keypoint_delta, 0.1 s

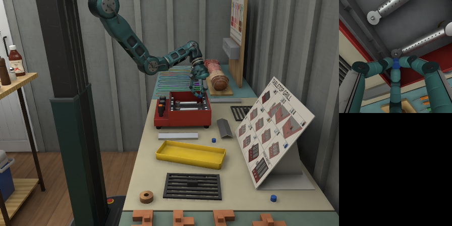R 147 530 1498, 3 100 0, -48 1 88, 12, tips 0 -14 152, 14 8 152, -12 7 152. Base. Camera 627, -1 39 92, 100 3 0

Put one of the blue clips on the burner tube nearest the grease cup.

R500512500494500511506500490t500508496i489493494m511494494 B500500500
